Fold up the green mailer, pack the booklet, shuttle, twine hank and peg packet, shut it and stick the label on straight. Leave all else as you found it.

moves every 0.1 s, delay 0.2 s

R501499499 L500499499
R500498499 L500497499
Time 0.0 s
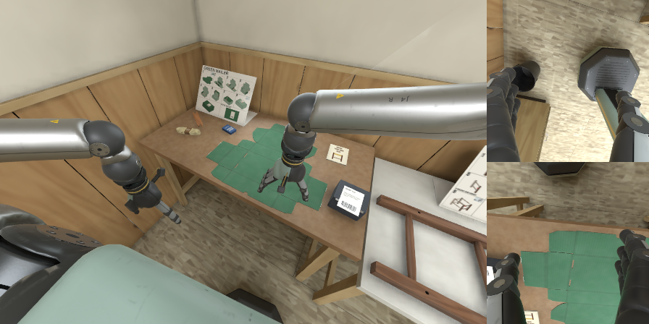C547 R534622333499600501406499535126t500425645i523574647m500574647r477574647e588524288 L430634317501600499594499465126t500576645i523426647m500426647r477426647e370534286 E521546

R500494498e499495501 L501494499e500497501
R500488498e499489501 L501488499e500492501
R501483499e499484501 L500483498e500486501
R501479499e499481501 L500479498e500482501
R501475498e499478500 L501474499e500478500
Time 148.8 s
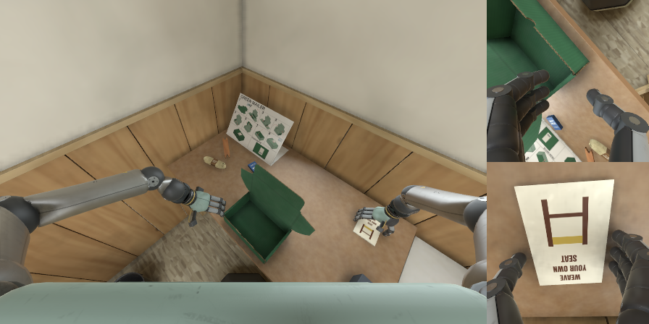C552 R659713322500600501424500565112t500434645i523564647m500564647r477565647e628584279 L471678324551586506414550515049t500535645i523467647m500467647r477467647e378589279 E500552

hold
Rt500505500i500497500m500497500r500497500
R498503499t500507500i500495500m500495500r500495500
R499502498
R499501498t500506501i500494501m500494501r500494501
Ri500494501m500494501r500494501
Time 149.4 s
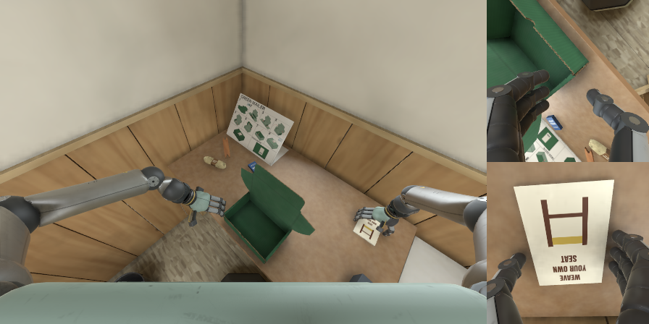C552 R658713322500600501424500565110t500435644i523562646m500562646r477563646e628584279 L471678324551586506414550515049t500535645i523467647m500467647r477467647e378589279 E500552

R499502498m500494501r500494501
Rt500500501i500495500m500494500r500494500
R500502497499500500500i500495500
R500501497i500495500m500494500r500494500
Ri500494500m500494500r500494500
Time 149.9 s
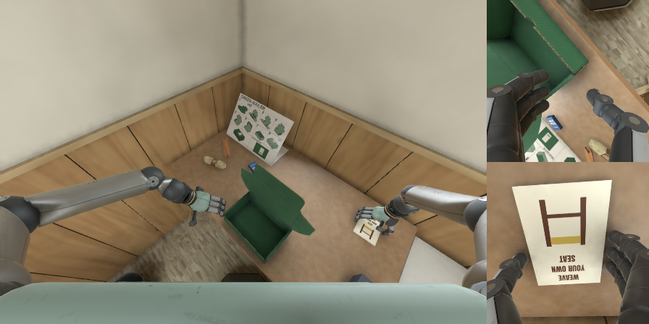C552 R658713322500600501424499564104t500436644i523558646m500558646r477558646e628584279 L471678324551586506414550515049t500535645i523467647m500467647r477467647e378589279 E500552

R501502497i500494500m500494500r500493500
Ri500494501m500493501r500493501
Ri500494501m500493501r500493501
Ri500494501r500493501
R501502496i500495500m500494500
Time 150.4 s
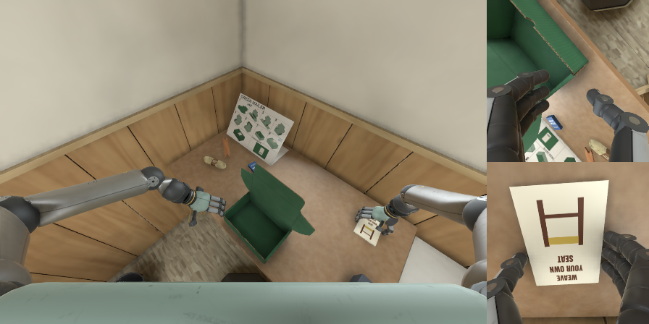C552 R658713322500600501424499564099t500435645i523553646m500552646r477553646e628584279 L471678324551586506414550515049t500535645i523467647m500467647r477467647e378588279 E500552

Ri500495500r500494500
Ri500495500m500499500
Ri500499500r500494500
Rr500494500
R501501496r500494500
Rt500509501i500498501m500497501r500497501
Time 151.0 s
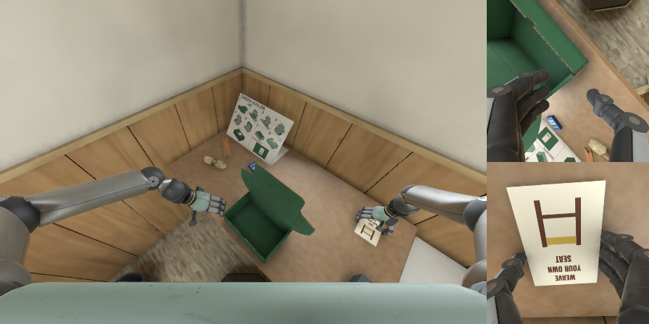C552 R658713322499600501424499564097t500435645i523551646m500550646r477549646e628584279 L471678324551586506414550515049t500535645i523467647m500467647r477467647e378589279 E500552

R501502496t500513501i500496501m500495501r500497501
Rt500513501i500495501m500494501r500496501
R500502497t500510500i500494500
Rr500494500
Rt500509501
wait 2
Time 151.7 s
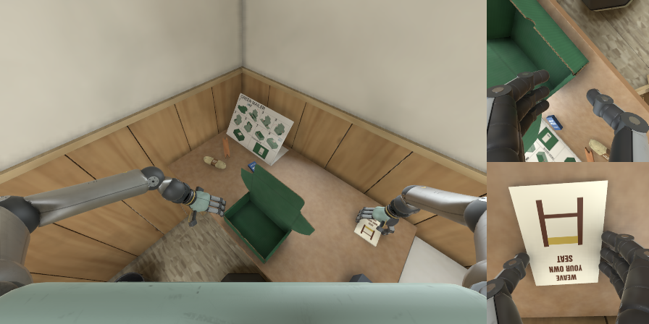C552 R658713322499600501424499565095t500438644i523551646m500551646r477550646e628584279 L471678324551586506414550515049t500535645i523467647m500467647r477467647e378589279 E500552

R494501496
R481501494499501499500
R470501492
R465501491499501500500
R465501491
R465501492499501499500
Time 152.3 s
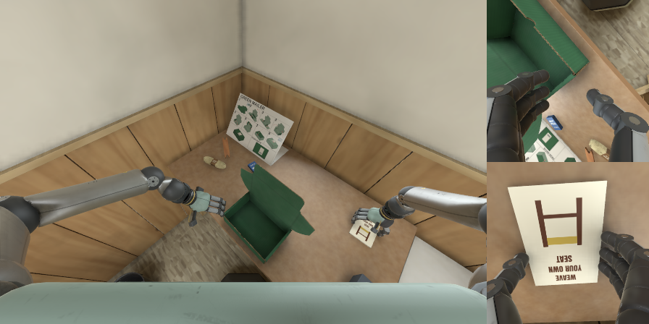C552 R648713320499600501425499566094t500438644i523550646m500550646r477549646e632580275 L471678324551586506414550515049t500535645i523467647m500467647r477467647e377589279 E500552

R466501492499501499500
R466501492499501500500
R466501491499501500500
R465501491499501500500
R465501491
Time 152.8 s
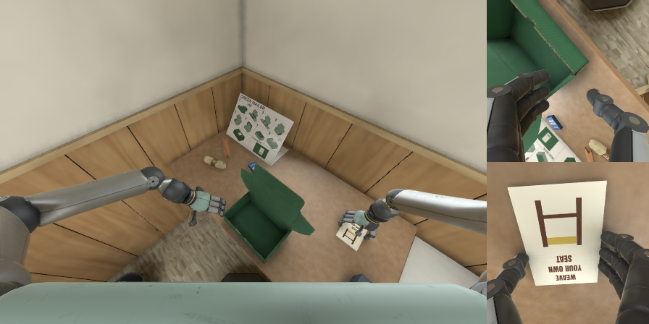C552 R631713316500600501427499568094t500438644i523550646m500550646r477549646e634578273 L471678324551586506414550515049t500535645i523467647m500467647r477467647e377589279 E500552

R466501491499501500500
R466501489
R467501487
R468501485499500500500
R470501482
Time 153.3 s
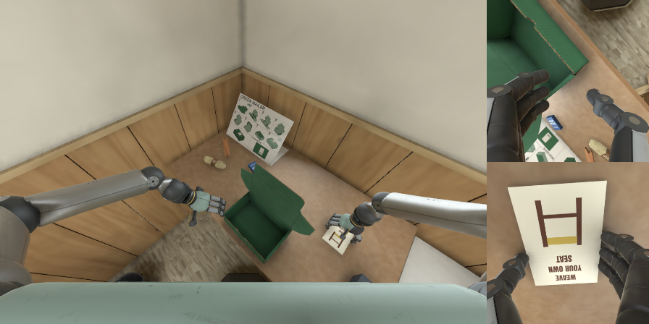C552 R614713312499600501428499570094t500438644i523550646m500550646r477549646e634579272 L471678324551586506414550515049t500535645i523467647m500467647r477467647e377589279 E500552

R471501479499500499500m500496500
R473501477
R473501476499500500500
R475501475
R475501475
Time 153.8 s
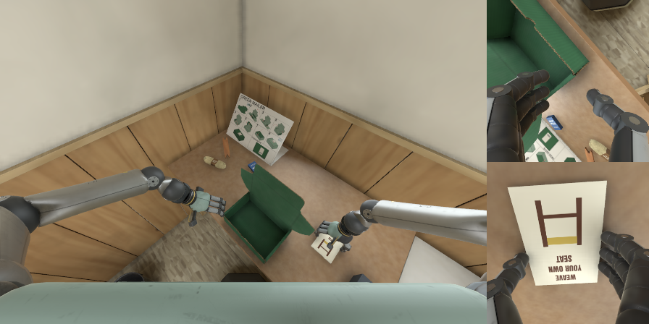C552 R600713302500600501429499570094t500438644i523550646m500550646r477549646e634581270 L471678324551586506414550515049t500535645i523467647m500467647r477467647e377589279 E500552

R476501475
R476501475
R475501475
R475501474
R475501475
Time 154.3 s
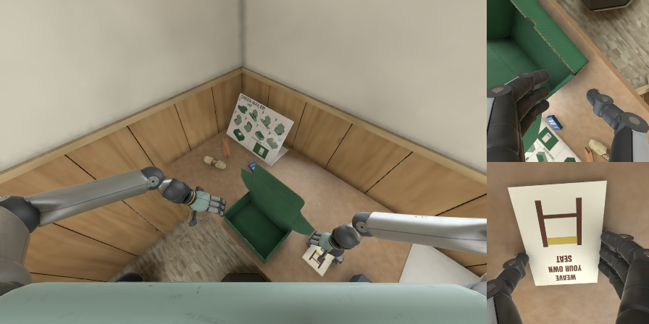C552 R587713290500600501429499571094t500438644i523550646m500550646r477549646e634584269 L471678324551586506414550515049t500535645i523467647m500467647r477467647e377588279 E500552

R475501475
R475501475
R476501474
R476501475
R475501475
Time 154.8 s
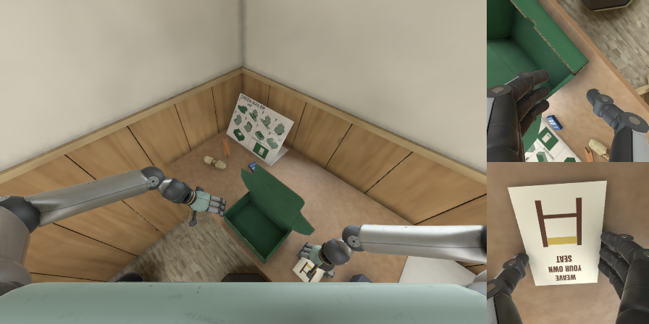C552 R575713278500600501429499571094t500438644i523550646m500550646r477549646e631589268 L471678324551586506414550515049t500535645i523467647m500467647r477467647e378589279 E500552

R475501475
R476501475
R476501475
R476501475
R476501474
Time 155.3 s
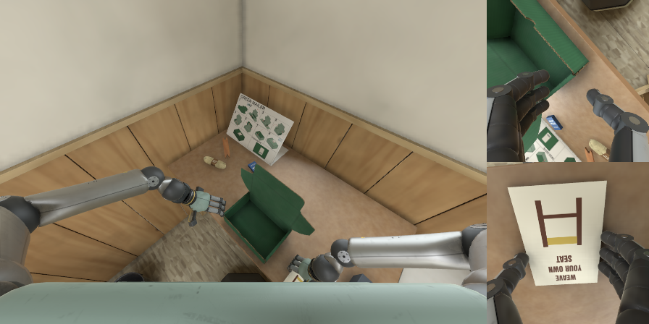C552 R562713266500600501429499571094t500438644i523550646m500550646r477549646e627596269 L471678324551586506414550515049t500535645i523467647m500467647r477467647e378589279 E500552

R476501475
R476501475
R480501480
R490501489
hold
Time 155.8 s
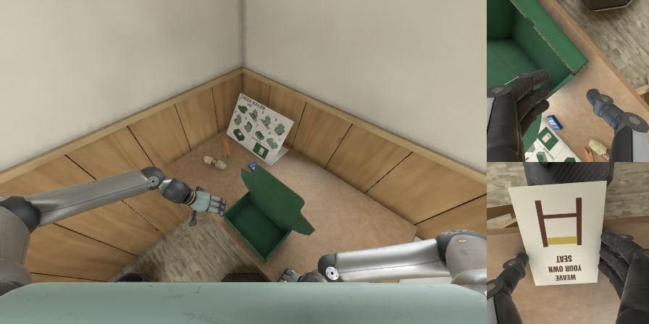C552 R550713254500600501429499571094t500438644i523550646m500550646r477549646e621605268 L471678324551586506414550515049t500535645i523467647m500467647r477467647e378589279 E500552

hold
R503501501
R505501503
hold
hold
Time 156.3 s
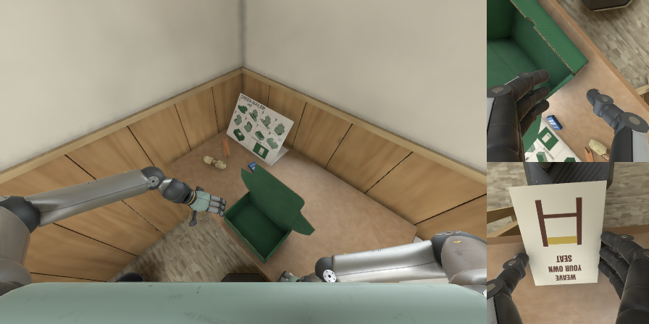C552 R550713254499600501429499570094t500438644i523550646m500550646r477549646e621605268 L471678324551586506414550515049t500535645i523467647m500467647r477467647e378589279 E500552

hold
R503497501t500505501i500498500m500498500r500498500
R501494499t500501500i500500501m500500501r500500501
R492494489t500499500i500501500m500501500r500501500
R482495479t500497500i500503500m500502500r500502500e487513501
R477495474499500500500t500497500i500506500m500507500r500508500
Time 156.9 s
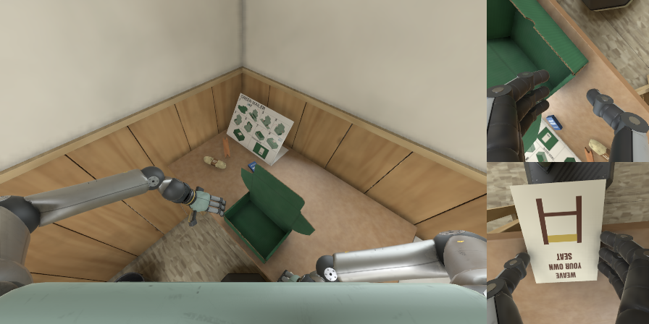C552 R550712254500600500429500570092t500440645i523550647m500549647r477549646e620605268 L471678324551586506414550515049t500535645i523467647m500467647r477467647e378589279 E500552

R478497475t500496500i500509500m500510500r500510500
R486505483500501499500t500495500i500510500m500511500r500511500
R494512491t500498500
R498509497500500500500t500501500
R500503499
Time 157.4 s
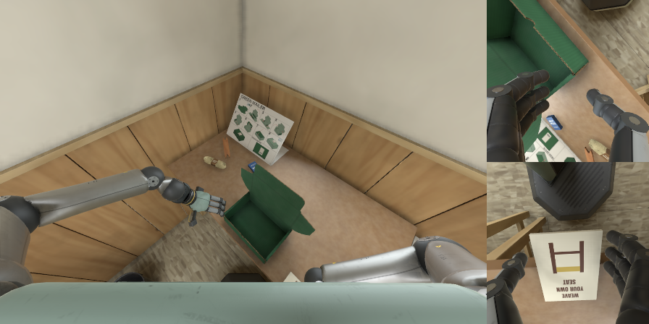C552 R541712243501600500430501571109t500434645i523560647m500561647r477560647e613613267 L471678324551586506415550515049t500535645i523467647m500467647r477467647e378589279 E500552

hold
hold
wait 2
R501501499
hold
hold
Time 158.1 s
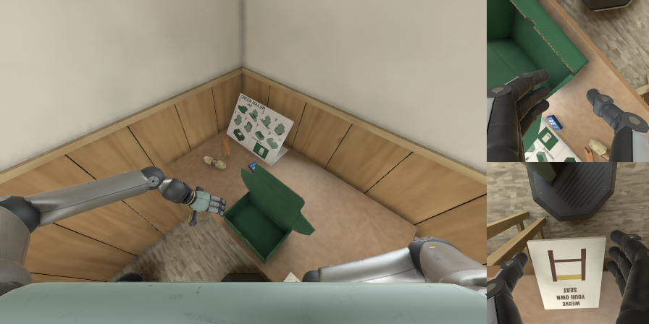C552 R540714243500600499429501571109t500436645i523562647m500562647r477562646e613613267 L471678324551586506414550515049t500535645i523467647m500467647r477467647e378589279 E500552

hold
Rt500506500i500497500m500497500r500496500
Rt500507500i500496500m500495500r500495500
Ri500496500r500495500
Ri500496500m500495500r500494500
Ri500495500m500495500r500494500
Rt500497500m500495500r500499500
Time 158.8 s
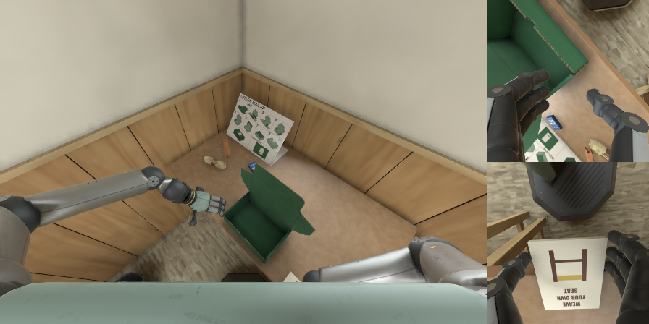C552 R540714243500600499429501571098t500442645i523558647m500558647r477557646e613613267 L471678324551586506414550515049t500535645i523467647m500467647r477467647e378589279 E500552

Rt500500501i500500501m500499500r500499500
Rt500506501i500499500m500499500r500497500
Rt500512502i500496501m500498501r500494501
Rt500513501i500494500m500496501r500494501
Rm500495501r500494501
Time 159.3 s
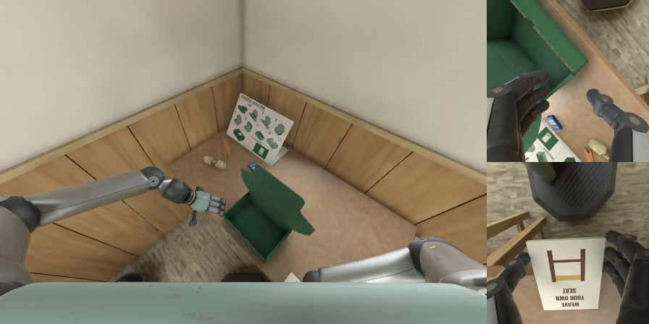C552 R540714243500600499429501571097t500441645i523556647m500556647r477555646e613613267 L471678324551586506414550515049t500535645i523467647m500467647r477467647e378589279 E500552

R500500499t500512500i500493500m500493500r500492500
Rt500512501r500492501
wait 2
R501492499
R501483499e505496499
R500471501e506497495
R498462504e503502488
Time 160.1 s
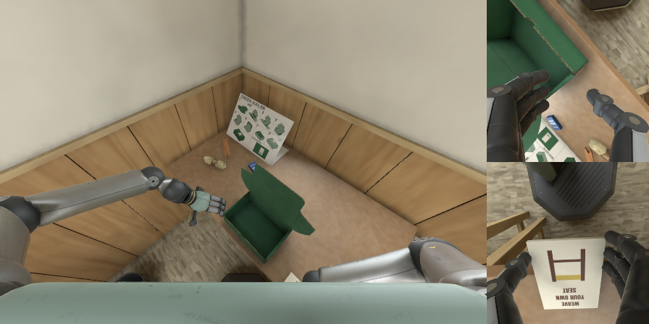C552 R540712243500600499429501571095t500441645i523555647m500554647r477554647e614613266 L471678324551586506414550515049t500535645i523467647m500467647r477467647e378589279 E500552

R496464512e493509492
R495471521e480511512
R493475526e470503540
R491479530e467488562
R491482534500500498500e468477566
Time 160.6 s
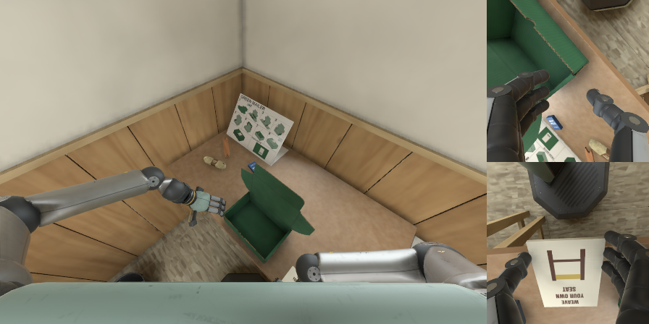C552 R538695249499600499429500571095t500441645i523555647m500554646r477554647e609614271 L471678324551586506414550515049t500535645i523467647m500467647r477467647e378589279 E500552

R489483537e472471558
R485484542e474464553
R482486546e474459549
R480490547e475456543
R479495549e475458535
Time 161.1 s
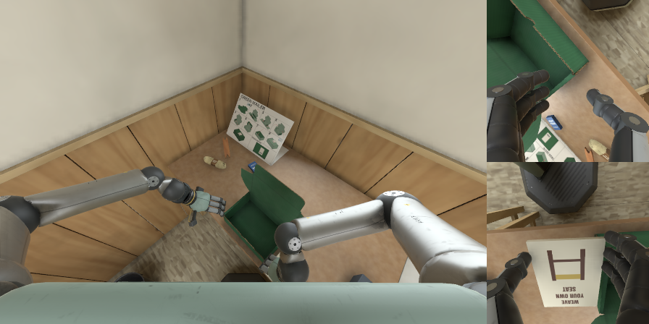C552 R530685269500600500429500571095t500441645i523555647m500554646r477554647e594598300 L471678324551586506414550515049t500535645i523467647m500467647r477467647e378589279 E500552

R478499549e478469524
R479502547500500500500
R481505541
R486505531
R493502515
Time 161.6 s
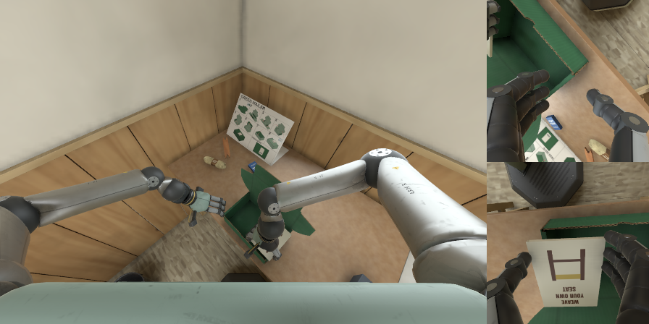C552 R519684295500600499429501571095t500441645i523555647m500554646r477554647e583585312 L471678324551586506415550515049t500535645i523467647m500467647r477467647e378588278 E500552

hold
hold
hold
hold
hold
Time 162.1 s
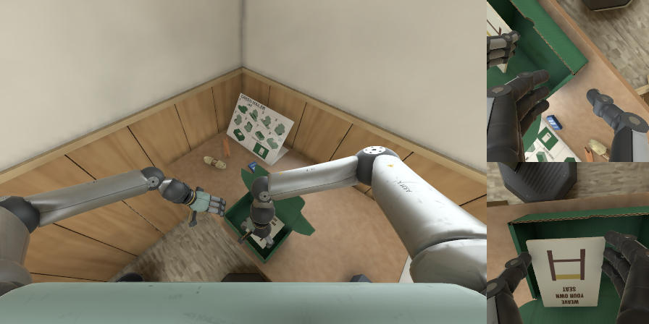C552 R516686301500600499429501571095t500441645i523555647m500554646r477554647e582585312 L471678324551586506415550515049t500535645i523467647m500467647r477467647e378589278 E500552

R502500499
hold
hold
hold
R500511501
R500522503
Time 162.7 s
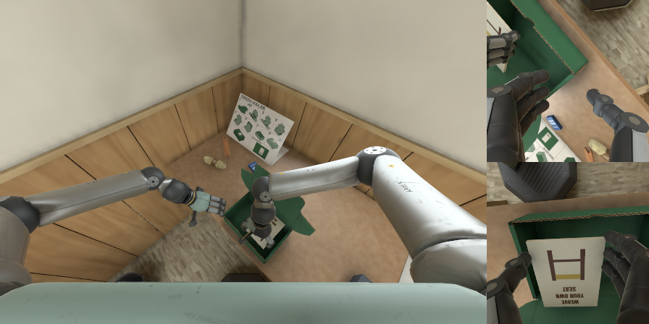C552 R516686301500600499429501571095t500441645i523555647m500554646r477554647e582585312 L471678324551586506415550515049t500535645i523467647m500467647r477467647e378588278 E500552

R500529503
R500530502e494513495
R500531500e493513495
R500530498
R501526498
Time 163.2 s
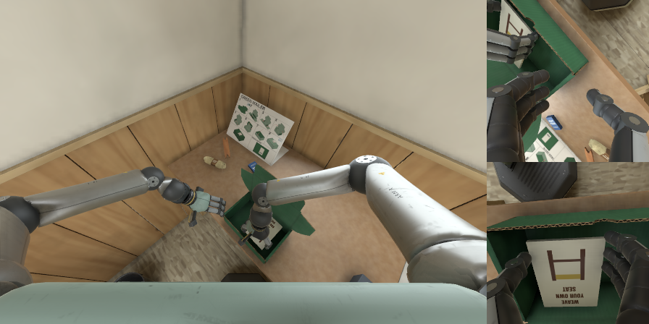C552 R516701303501600499429501571095t500441645i523555647m500554646r477554647e579592309 L471678324551586506414550515049t500535645i523467647m500467647r477467647e378589278 E500552

R501521499
R501516500
R501513499
hold
R500502499
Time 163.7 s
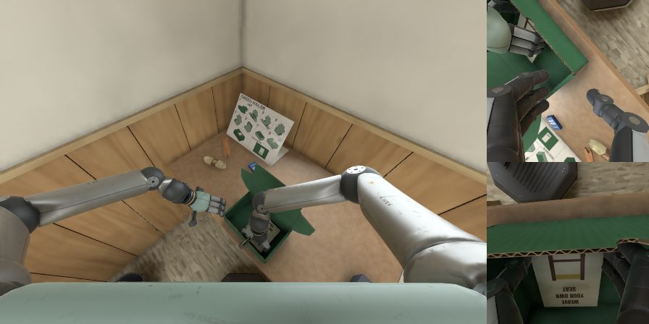C552 R516712303501600499429501571095t500441645i523555647m500554646r477554647e577598306 L471678324551586506415550515049t500535645i523467647m500467647r477467647e378589278 E500552

hold
hold
R501499500500500500500
hold
hold
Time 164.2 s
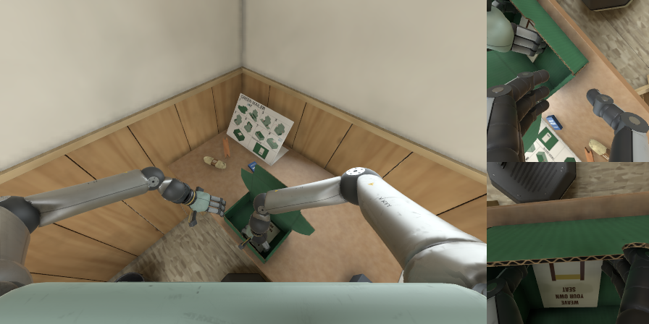C552 R516712303500600501430499571095t500441645i523554647m500554646r477554647e578598306 L471678324551586506415550515049t500535645i523467647m500467647r477467647e378589279 E500552

R500499499
Rt500511501i500496501m500495501r500494500
Rt500505500i500498500m500498500r500498500
R501500499t500499500i500500499m500501500r500501500
Ri500501500
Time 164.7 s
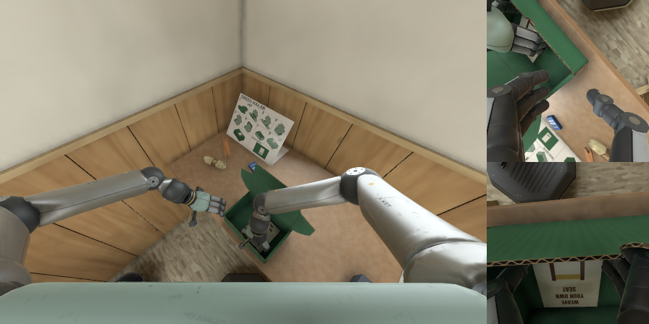C552 R516712303500600500430500571096t500441645i523555647m500555647r477554647e577598306 L471678324551586506415550515049t500535645i523467647m500467647r477467647e378589278 E500552

Rt500499500m500501500r500501500
Ri500501500m500501500r500501500
Rt500498500i500502500m500503500r500503500
Rt500495500i500506500m500506500r500508500
Ri500506500m500507500r500510500
Rt500498500r500510499
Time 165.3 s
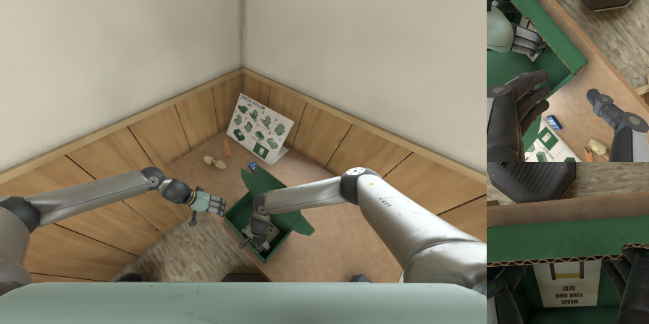C552 R516713303500600501430500571103t500437645i523558646m500558647r477557647e578598306 L471678324551586506415550515049t500535645i523467647m500467647r477467647e378589278 E500552

Rm500502500r500504500
Rr500499500
hold
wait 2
R501494499499500500500
R501488498
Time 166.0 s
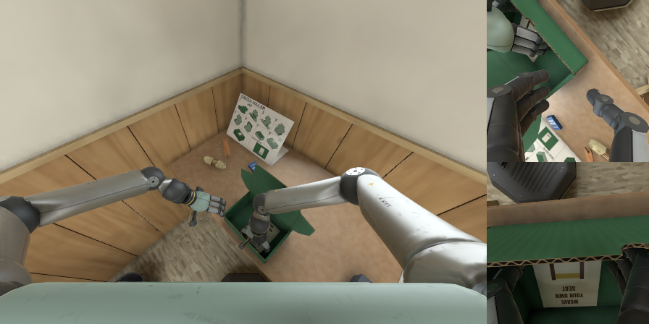C552 R516713303500600500430500571109t500435645i523562646m500562647r477563647e577598306 L471678324551586506415550515049t500535645i523467647m500467647r477467647e378589278 E500552

R501478499
R501469498
R501463499
R501463499e503480510
R501462500500499499500
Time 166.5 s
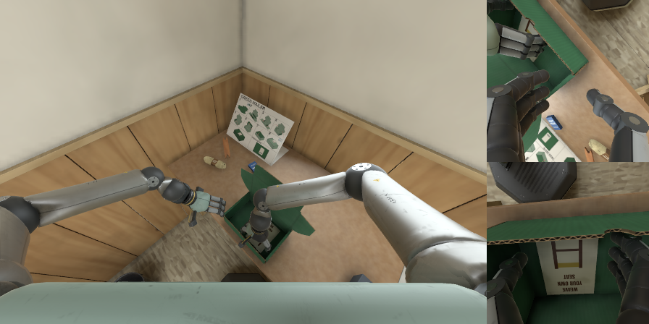C552 R516702303500600500430500571109t500435645i523562646m500562647r477563647e581593308 L471678324551586506415550515049t500535645i523467647m500467647r477467647e378589278 E500552

R501462499
R501474499
hold
hold
hold
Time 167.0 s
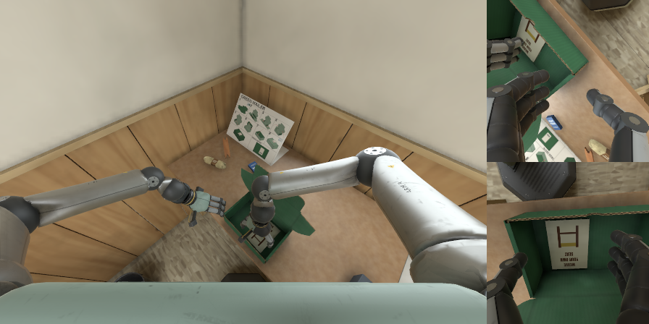C552 R516685303500600500429500570109t500435645i523562646m500562647r477563647e582585312 L471678324551586506415550515049t500535645i523467647m500467647r477467647e378588278 E500552

R519493507 L489490488500507501500
R533485516 L478482477500514501500
R521476522e521475502 L474478473500517501500
R497471520e494468513 L475479472500517501500
R475478506e473476517 L474479474499517500500
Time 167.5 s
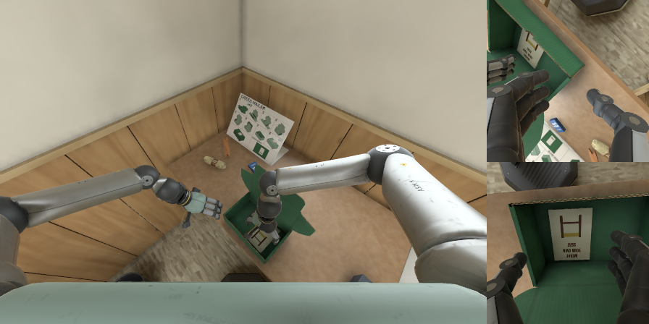C552 R524681307500600499429501571109t500435645i523562646m500562647r477563647e591578312 L465673317551586500417549526049t500535645i523467647m500467647r477467647e372582274 E500552

R466489486e461484516 L473479474499517499500
R478503468e470499508 L474480475499517499500
R496513457e487512500 L478481477499515499500
R513518454e503519494 L489488485499509499500
R524518455e514520491
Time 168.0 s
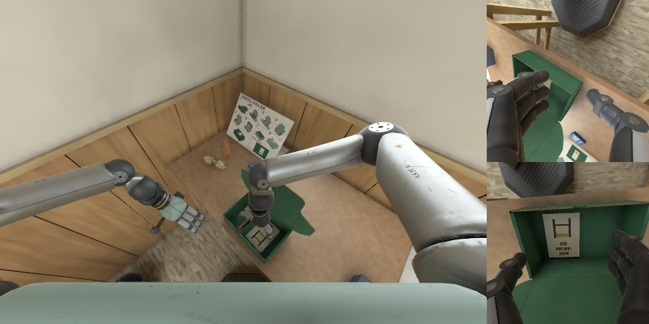C552 R514675302501600499429501570109t500435645i523562646m500562647r477563647e578573317 L452663303549586484429549550049t500535645i523467647m500467647r477467647e366572267 E500552

R532516461e524521486
R536513466e532518484
R540509469e538511482
R543506472e543504480 L500499499
R546502477e550496477
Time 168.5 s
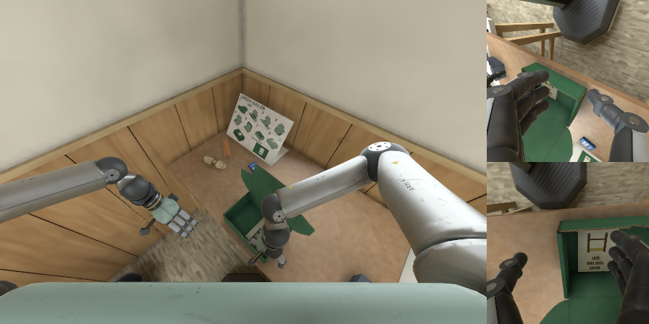C552 R528684282500600499429501570109t500435645i523562646m500562647r477563647e591583310 L449661301548585481432550554049t500535645i523467647m500467647r477467647e365572267 E500552

R548499482
R550494489e565489457
R550490494e565482449
R550486499e559473447
R547483504500500501500e551469444
